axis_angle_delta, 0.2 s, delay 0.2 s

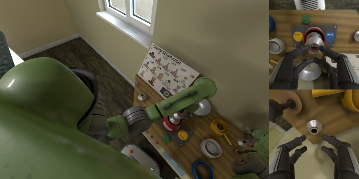R 640 -491 827, 24 -24 -94, 70 71 0, 42, tips 18 -29 147, 18 29 147, -18 29 147, -18 -29 147. L 464 -30 972, 0 0 -100, 23 97 0, 24, tips 18 20 146, 18 -20 146, -18 -6 142, -18 6 142. Base. Camera 91 41 1586, 44 34 -83, 61 -79 0

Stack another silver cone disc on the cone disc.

right position: 0.0 0.0 0.0; gripper: 4.3; thumb: 0.0 0.0 0.0; index: 0.0 0.0 0.0; middle: 0.0 0.0 0.0; ring: 0.0 0.0 0.0
left position: -0.2 0.1 -2.6; rotation: -0.80 -0.60 0.00 0.9; gripper: 0.9; thumb: 0.0 -1.5 -0.5; index: 0.0 1.9 -0.8; middle: 0.0 0.6 -0.3; ring: 0.0 -0.6 -0.3
base: 0.0 0.0 0.0
